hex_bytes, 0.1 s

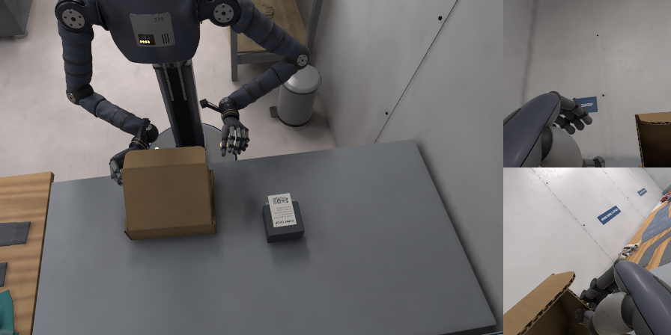R -384 1056 543, 29 2 -96, -92 -26 -28, 0, tips 15 37 124, 21 50 125, 4 48 124, -12 45 119, -27 49 109. L -54 1023 643, -14 29 -95, -44 84 32, 47, tips 15 -16 124, 21 -78 125, 4 -78 125, -12 -78 121, -27 -80 109. Base. Camera 1196, 2 87 49, 100 -3 0

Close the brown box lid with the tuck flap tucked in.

800800800800800800FFF8008008008008008008008008008008008008008008007F37CA81478D7FE87552E80087380080079A80080078D80080078D80080079A7F3800800800
